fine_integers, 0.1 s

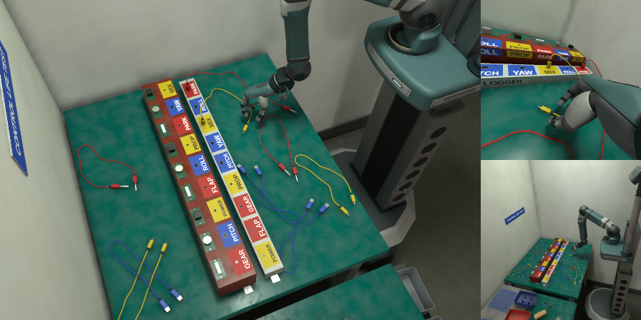R 474 -140 52, 25 23 -94, 68 -73 0, 14, tips 15 26 124, 15 67 125, 6 44 75. Base. Camera 879 729 1226, -21 -51 -83, -92 38 0
47417,-13962,5166,-27673,-10896,-4860,1445,1517,2613,12446,1539,6732,12532,638,4383,7487,0,0,0

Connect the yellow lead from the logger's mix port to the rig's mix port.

47825,-13910,4857,-27646,-10963,-4848,1434,1500,2613,12440,1526,6742,12533,630,4344,7544,-6,0,0
